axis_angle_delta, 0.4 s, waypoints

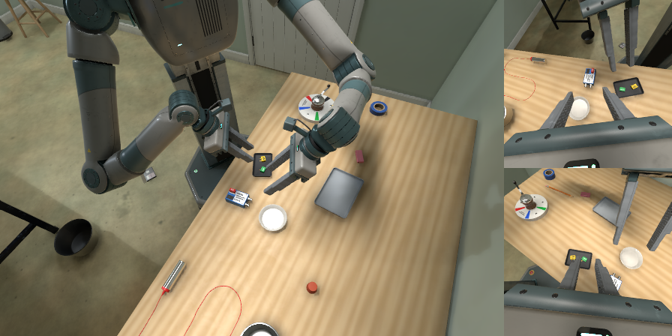R 426 -11 141, 20 50 -84, 89 -46 -6, 34. L 548 0 153, -27 -53 -80, -84 54 -8, 72. Camera 892 -165 819, -51 17 -84, 45 89 -9

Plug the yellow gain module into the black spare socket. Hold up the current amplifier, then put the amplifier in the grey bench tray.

right position: -3.8 5.4 -7.7; rotation: -0.42 -0.14 0.90 12.1
left position: -2.2 -6.2 -8.1; rotation: 0.21 0.13 -0.97 18.7; gripper: 6.9
